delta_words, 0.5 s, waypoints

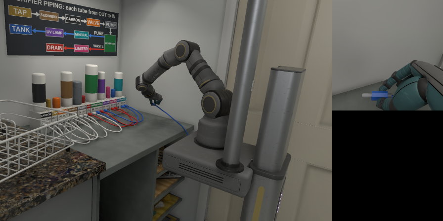R -39 347 1432, -20 75 63, 97 4 26, 1, tips 10 30 104, 18 50 106, 6 38 53. Base. Camera 447, 2 26 97, 100 -9 0

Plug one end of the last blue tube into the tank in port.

R left 116 down 10 away 21 tipnear 3 ccw 27 tipleft 3 close 1t509531483i502468481m500500500 B500500500
